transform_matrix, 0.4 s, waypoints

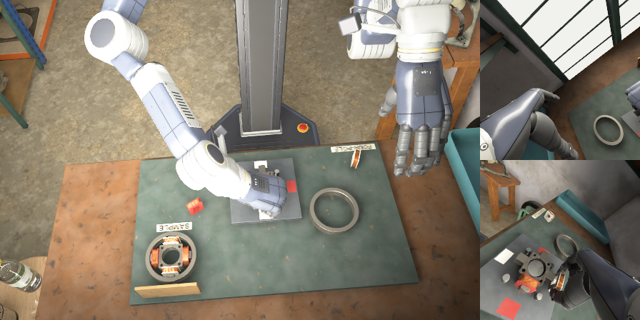R 559 -50 863, 0 1 -100, 2 100 1, 17, tips 15 24 124, 16 67 125, 6 45 63, -10 42 56, -22 41 51. L 575 153 1108, 0 0 -100, -100 0 0, 96, tips 15 12 123, 21 -106 124, 4 -106 125, -13 -107 122, -28 -104 102. Camera 923 -97 1644, -53 0 -85, 7 100 -4
right matrix: -1.000 0.022 0.001 0.559 0.022 1.000 0.011 -0.050 0.000 0.011 -1.000 0.863; gripper: 0.017; thumb: 0.015 0.024 0.124; index: 0.016 0.067 0.125; middle: 0.006 0.045 0.063; ring: -0.010 0.042 0.056; little: -0.022 0.041 0.051
left matrix: 0.000 -1.000 -0.002 0.575 -1.000 0.000 0.001 0.153 -0.001 0.002 -1.000 1.108; gripper: 0.096; thumb: 0.015 0.012 0.123; index: 0.021 -0.106 0.124; middle: 0.004 -0.106 0.125; ring: -0.013 -0.107 0.122; little: -0.028 -0.104 0.102

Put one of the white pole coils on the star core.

right matrix: -1.000 0.022 -0.001 0.550 0.022 1.000 0.002 -0.050 0.001 0.002 -1.000 0.864; gripper: 0.002; thumb: 0.017 0.046 0.118; index: 0.018 0.047 0.119; ring: -0.010 0.043 0.056; little: -0.021 0.041 0.052
left matrix: 0.000 -1.000 -0.001 0.575 -1.000 0.000 0.000 0.153 0.000 0.001 -1.000 1.107
